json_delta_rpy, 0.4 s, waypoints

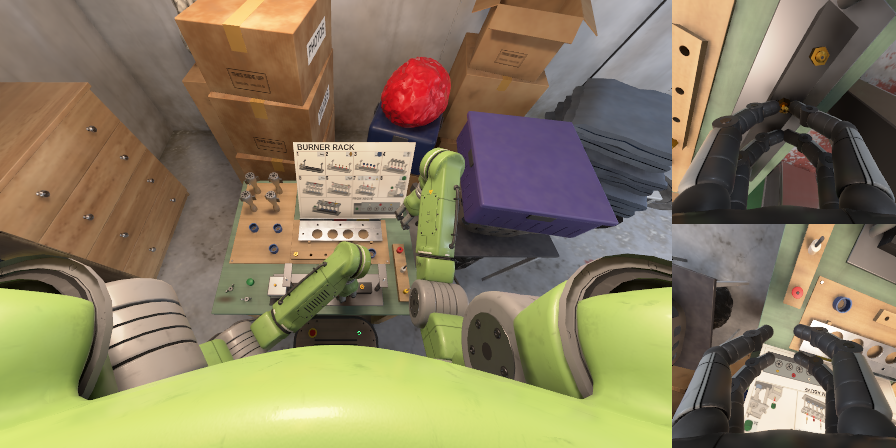R 455 -247 154, 0 0 -100, -35 94 0, 22, tips 19 -19 146, 18 19 147, -18 19 147, -18 -19 146. L 254 -13 52, -5 9 -99, -87 -49 0, 8, tips 19 12 146, 18 -12 146, -18 -5 144, -18 5 144. Base. Head 0 62. Camera 97 -1 805, 47 0 -88, 0 -100 0

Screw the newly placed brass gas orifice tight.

{"right": {"position": {"x": -0.2, "y": 0.2, "z": 0.1}, "thumb": {"thumb_x": 0.0, "thumb_y": 0.8, "thumb_z": -0.2}, "index": {"index_x": 0.0, "index_y": 0.3, "index_z": 0.1}, "middle": {"middle_x": 0.0, "middle_y": 0.5, "middle_z": -0.3}, "ring": {"ring_x": 0.0, "ring_y": 0.2, "ring_z": 0.0}}, "left": {"position": {"x": -2.3, "y": -1.1, "z": 3.2}, "rotation": {"roll": 0.1, "pitch": 0.1, "yaw": 7.7}, "grip": 0.00, "thumb": {"thumb_x": 0.0, "thumb_y": -1.5, "thumb_z": -0.5}, "index": {"index_x": 0.0, "index_y": 1.9, "index_z": -1.0}, "middle": {"middle_x": 0.0, "middle_y": 1.5, "middle_z": -0.5}, "ring": {"ring_x": 0.0, "ring_y": -1.5, "ring_z": -0.5}}, "base": {"forward": 0.0, "left": -0.1, "turn_left": 0.0}}
